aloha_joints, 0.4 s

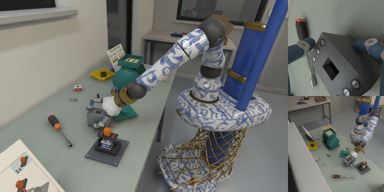R joints -49 47 -40 105 -57 13 -67, 655 53 46, 63 -38 -67, -56 37 -74, 70, tips 0 -46 147, 36 21 146, -36 21 147. Torso joints 462. Base. Camera 665 725 536, -28 -82 -50, -95 29 6
[-0.849, 0.827, -0.694, 1.826, -0.997, 0.222, -1.168, 0.49, 0.000, -0.046, 0.147, 0.036, 0.021, 0.146, -0.036, 0.021, 0.147, 0.462, 0.000, 0.000, 0.000]

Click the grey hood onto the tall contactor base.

[-0.850, 0.827, -0.694, 1.826, -0.997, 0.222, -1.168, 0.33, 0.000, -0.016, 0.137, -0.001, 0.000, 0.130, 0.001, 0.000, 0.130, 0.462, 0.000, 0.000, 0.000]
